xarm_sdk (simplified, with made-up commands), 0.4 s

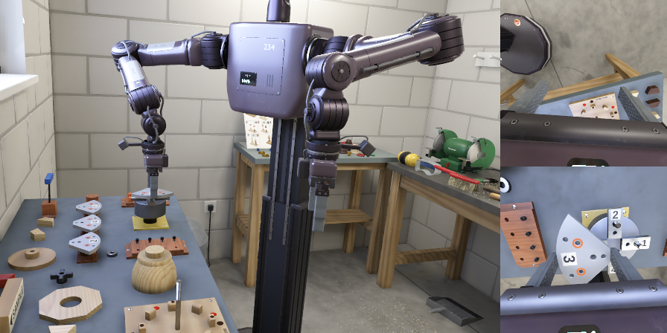R 330 -234 133, 0 0 -100, -58 -81 0, 78. L 439 380 253, 0 0 -100, 84 54 0, 110. Base. Camera 1192 745 552, -79 -56 -25, -59 80 7
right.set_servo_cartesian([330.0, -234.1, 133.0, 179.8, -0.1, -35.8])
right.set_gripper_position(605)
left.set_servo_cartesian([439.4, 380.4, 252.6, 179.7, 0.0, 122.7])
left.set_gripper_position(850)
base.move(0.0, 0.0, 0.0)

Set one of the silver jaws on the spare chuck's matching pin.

right.set_servo_cartesian([329.2, -235.8, 130.6, 179.8, -0.1, -35.8])
right.set_gripper_position(530)
left.set_servo_cartesian([439.1, 380.4, 252.7, 179.7, 0.0, 122.7])
base.move(0.1, 0.0, 0.0)
